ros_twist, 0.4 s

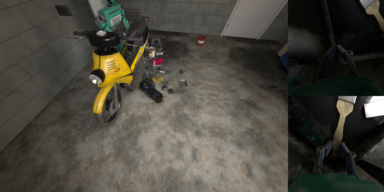R 339 -125 20, 19 16 -97, 71 -70 3, 18. L 293 36 43, 26 -3 -96, 23 -97 9, 4. Base. Camera 1406 -1681 1423, -28 55 -78, 91 42 -3

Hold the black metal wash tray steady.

right_twist: {linear: {x: -0.001, y: 0.002, z: -0.002}, angular: {x: 0.00, y: 0.01, z: 0.00}}
right_gripper: {position: 0.028}
left_twist: {linear: {x: 0.000, y: 0.000, z: 0.000}, angular: {x: 0.00, y: 0.00, z: 0.00}}
left_gripper: {position: 0.000}
cmd_vel: {linear: {x: 0.000, y: 0.000}, angular: {z: 0.000}}
